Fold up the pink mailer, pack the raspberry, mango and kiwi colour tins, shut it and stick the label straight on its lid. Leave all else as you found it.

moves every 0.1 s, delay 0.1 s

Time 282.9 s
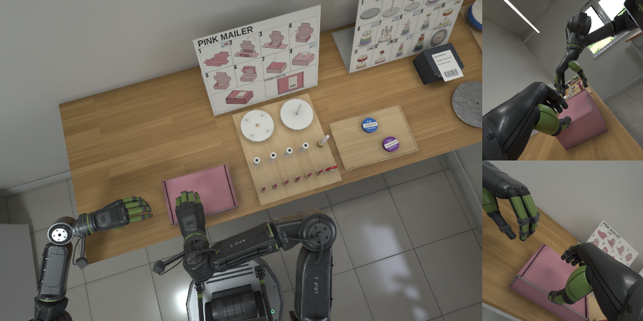C577 R458731259492597523470475592072t515503624i521590625m504591625r488591621l472591609e544687245 L424732255565574519429568479015t515469624i521438625m504438625r488438621l472436609e362733174

R501491499e499492500 L501491499e500492500
R501484500e500485500 L501484499e500485500
R502478500e500481500 L501478499e500481500
R502475499e500479500 L502474499e500479501
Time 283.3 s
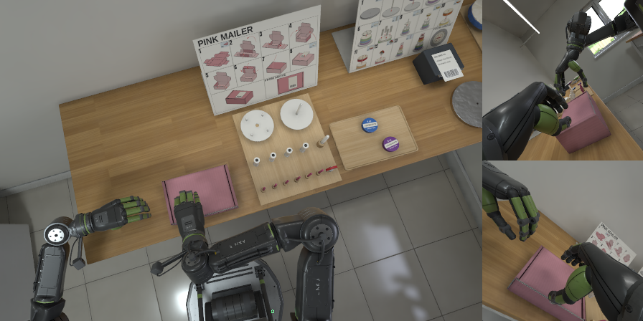C577 R458725259492597523470475592072t515503624i521590625m504591625r488591621l472591609e544682245 L424726255565574519429568479015t515469624i521438625m504438625r488438621l472436609e362727174

R501475499e499478500 L502474499e500478501
R501478499e499479500 L501478499e500479500
R501479499e499480500 L501480499e500480500
R501479499e499481500 L501479499e500481500
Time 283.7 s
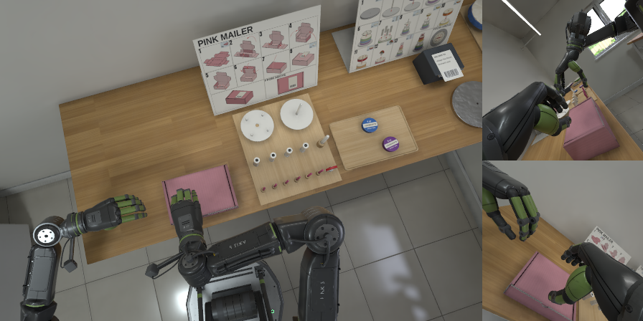C577 R458716259492597523470475592072t515503624i521590625m504591625r488591621l472591609e544674245 L424717255565574519429568479015t515469624i521438625m504438625r488438621l472436609e362720174

R501480499e499482500 L501480499e500482500
R502482499e499483500 L501481499e500483500
R502481499e499482500 L501481499e501482501
R501480499e499481501 L502480499e501481500
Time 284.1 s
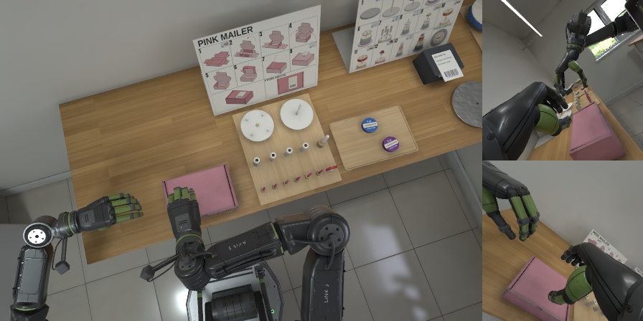C577 R458708259492597523470475592072t515503624i521590625m504591625r488591621l472591609e544666245 L424708255565574519429568479015t515469624i521438625m504438625r488438621l472436609e362712174

R501478499e499479500 L502478499e500479501
R501480499e499481500 L501480499e500481501
R502481499e499483500 L501481499e500482501
R502481499e499483500 L501481499e501482501
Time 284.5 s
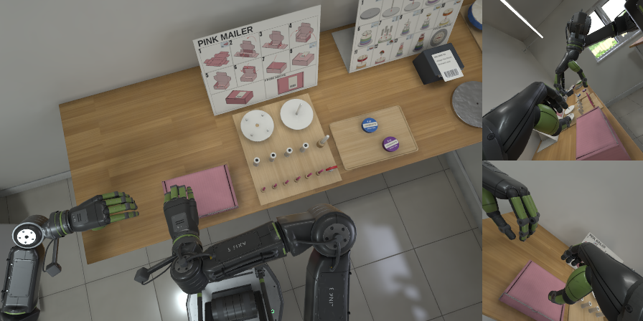C577 R458698259492597523470475592072t515503624i521590625m504591625r488591621l472591609e544655245 L424699255565574519429568479015t515469624i521438625m504438625r488438621l472436609e362701174

R502484499e499483501 L502483499e501483500
R501490499e499487501 L502489499e501487500
R501496499e499495501 Le500494500
hold
